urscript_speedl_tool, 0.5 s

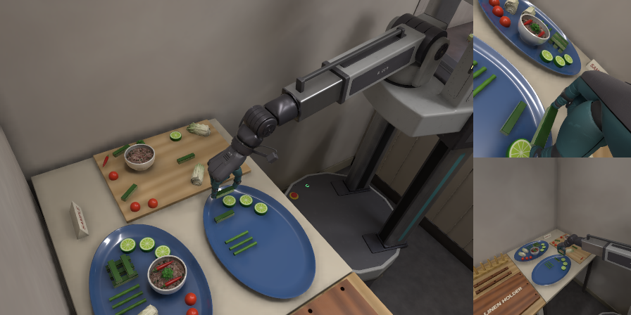R 37 792 676, 2 100 2, -83 3 -55, 31, tips 15 10 122, 15 81 123, 7 32 72, -8 29 66, -17 31 59. Base. Camera 879, 7 70 72, 100 -9 0

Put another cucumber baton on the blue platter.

speedl(in_tool([0.101, 0.022, 0.117, 0.00, 0.00, 0.00]), a=5)
rq_move(210)
set_thumb([0.000, 0.000, 0.000])
set_index([0.000, 0.000, 0.000])
set_middle([0.000, 0.000, 0.000])
set_ring([0.000, 0.000, 0.000])
set_little([0.000, 0.000, 0.000])
set_base([0.000, 0.000, 0.000])
